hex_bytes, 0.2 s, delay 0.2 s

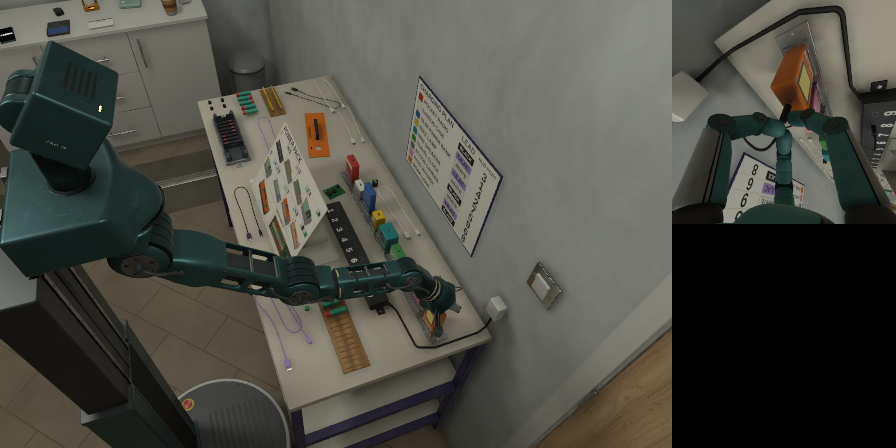R 297 1156 690, 26 88 39, -83 0 56, 3, tips 0 -8 135, 12 7 151, -7 4 136. Base. Camera 1298, 1 77 64, 100 -1 0

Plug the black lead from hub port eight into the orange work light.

7B87F9796800800800FFF8008008007F9809819800800800800800800
